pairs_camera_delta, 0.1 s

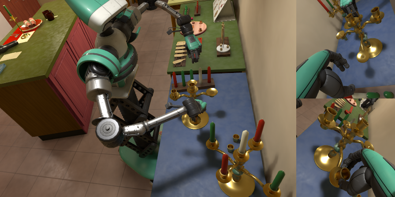R 231 88 1018, 22 67 71, 30 -74 61, 24, tips 14 28 124, 24 67 125, 6 67 125, -10 40 63, -21 39 57. L 261 -238 1224, 21 68 70, -31 -64 71, 42, tips 16 -18 124, 23 -75 125, 6 -75 125, -10 -40 66, -21 -39 60. Base. Camera 1022, -22 -68 -70

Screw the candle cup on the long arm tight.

R: position x=-1 y=-1 z=+0 rotation rx=+6.0 ry=+17.4 rz=+17.7 grip=-15 thumb thumb_x=+2 thumb_y=+11 thumb_z=-3 index index_x=-1 index_y=-6 index_z=-1 middle middle_x=-1 middle_y=-7 middle_z=-2 ring ring_x=+0 ring_y=+0 ring_z=-2 little little_x=+1 little_y=+0 little_z=-2 | L: position x=+0 y=+0 z=+1 rotation rx=+0.0 ry=+0.1 rz=+0.0 thumb thumb_x=+0 thumb_y=+0 thumb_z=+0 index index_x=+0 index_y=+0 index_z=+0 ring ring_x=+0 ring_y=+0 ring_z=+0 little little_x=+0 little_y=+0 little_z=+0 | base forward=+0 left=+0 turn_left=+0.0
